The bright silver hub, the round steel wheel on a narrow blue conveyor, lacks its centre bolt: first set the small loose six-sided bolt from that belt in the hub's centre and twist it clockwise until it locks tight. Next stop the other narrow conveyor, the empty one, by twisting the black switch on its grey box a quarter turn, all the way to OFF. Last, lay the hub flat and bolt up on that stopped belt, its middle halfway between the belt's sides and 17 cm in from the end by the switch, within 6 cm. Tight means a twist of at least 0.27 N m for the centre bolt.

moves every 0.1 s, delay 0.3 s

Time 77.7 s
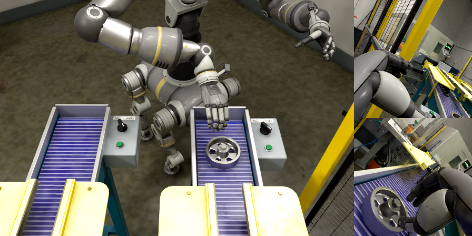C548 R529672398504591459529460413025t513521604i518558605m503558605r489558602l477559592e445616435 L605652459425519436441528576080t513510603i518411604m503411605r489410602l476412586e603679575

hold
R500505500
R500512500
R500519500e506505498
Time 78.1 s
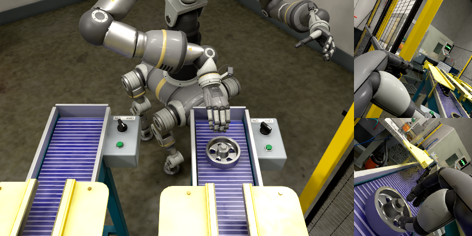C548 R530674398503591459527460413025t513521604i518558605m503558605r489558602l477559592e447617434 L605652459426519436442528576080t513510603i518411604m503411605r489410602l476412586e603679575

R500523500e507506498
R500522500
R500519500
R500513500
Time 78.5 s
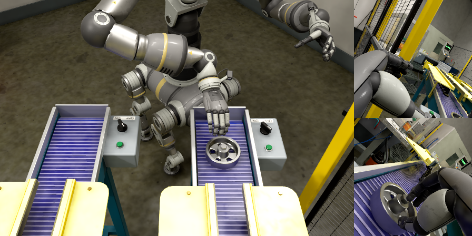C548 R530678398503591459527460413025t513521604i518558605m503558605r489558602l477559592e448618434 L605652459425519436442528576080t513510603i518411604m503411605r489410602l476412586e603679575

R500508500
hold
hold
hold
